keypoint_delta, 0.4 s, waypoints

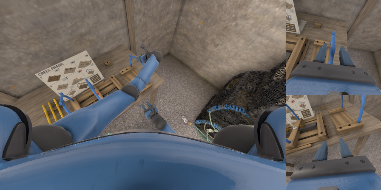R 16 760 300, -45 42 79, 87 0 50, 40. L -26 598 660, -52 57 63, 77 0 63, 42. Base. Head 0 63. Camera 874, 0 89 45, 100 0 0

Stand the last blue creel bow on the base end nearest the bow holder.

R500500500500500501501500500 L495513507467500474532500526 B500499500 E499500
